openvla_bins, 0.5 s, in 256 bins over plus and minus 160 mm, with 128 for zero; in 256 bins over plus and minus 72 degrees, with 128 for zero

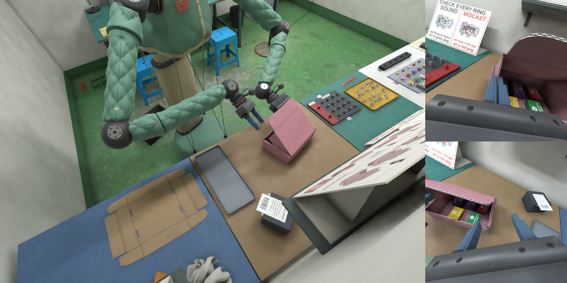R 214 -81 925, 67 74 9, -42 47 -77, 66. L 419 -141 1036, 71 63 -31, -70 61 -36, 2. Base. Camera 905, -9 -57 -81

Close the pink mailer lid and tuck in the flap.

158 106 104 125 69 127 153 128 128 128 128 128 128 0 128 128 128
